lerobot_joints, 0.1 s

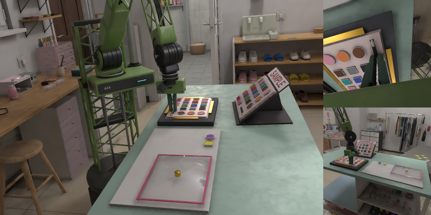R joints -5 39 121 0 20 43, 725 55 26, 0 0 -100, -63 -78 0, 7. Torso joints 648. Base. Camera 1817 -480 495, -86 38 -34, 43 90 -10
{"j1.pos": -4.6, "j2.pos": 39.0, "j3.pos": 121.4, "j4.pos": 0.4, "j5.pos": 19.8, "j6.pos": 43.1, "grip.pos": 6, "t1.pos": 648.1, "forward.pos": 0.0, "left.pos": 0.0, "turn_left.pos": 0.0}

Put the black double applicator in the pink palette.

{"j1.pos": -4.6, "j2.pos": 39.2, "j3.pos": 121.3, "j4.pos": 0.1, "j5.pos": 19.5, "j6.pos": 43.4, "grip.pos": 0, "t1.pos": 648.1, "forward.pos": 0.1, "left.pos": -0.1, "turn_left.pos": 0.0}
